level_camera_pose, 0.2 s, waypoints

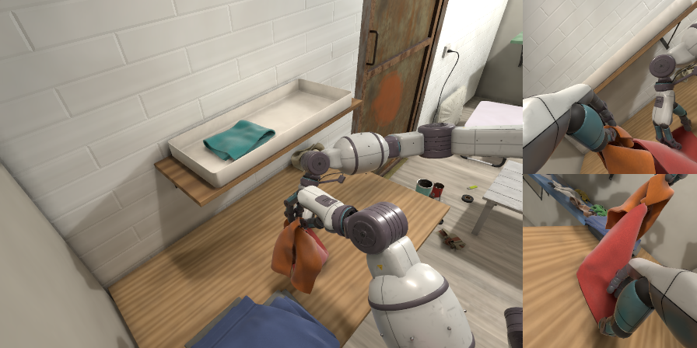R 70 815 696, -3 100 -2, -53 -4 -85, 55, tips 21 20 153, 30 96 154, 6 96 154. L 40 573 528, -39 87 30, 52 47 -71, 0, tips 22 -51 151, 31 -70 154, 6 -72 155. Base. Camera 844, -7 61 79, 99 11 0
R517704424497600498447496415055t500500500i500500500m500500500 L510643382461587530552547429000t500500500i500500500m500500500 B500500500

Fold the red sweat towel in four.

Rt500501500i500499500m500499500 Lt503474488i498521491m501512494
